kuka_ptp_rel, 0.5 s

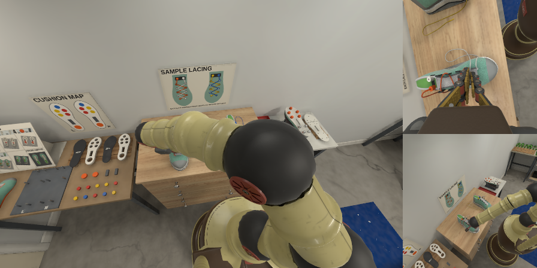R joints -43 -14 52 92 -27 52 161, 439 253 1057, 26 -25 -93, -94 14 -30, 3. Torso joints 255. Camera 43 190 1735, 57 -10 -82, -16 -99 1

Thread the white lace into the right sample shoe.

PTP_REL {A1 -0.12, A2 0.17, A3 -0.02, A4 -0.17, A5 0.02, A6 0.06, A7 0.09}
GRIP(5.9)
